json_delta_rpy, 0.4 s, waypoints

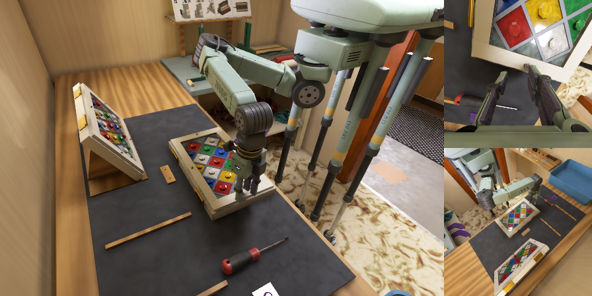R 589 195 84, 0 0 -100, -95 -30 0, 39. Base. Camera 887 592 622, -38 -69 -61, -89 46 3

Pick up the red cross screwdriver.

{"arm": {"position": {"x": 17.8, "y": 23.1, "z": 6.4}, "rotation": {"roll": 0.0, "pitch": 0.1, "yaw": 36.2}, "grip": 0.40}, "base": {"forward": -0.1, "left": -0.1, "turn_left": 0.0}}
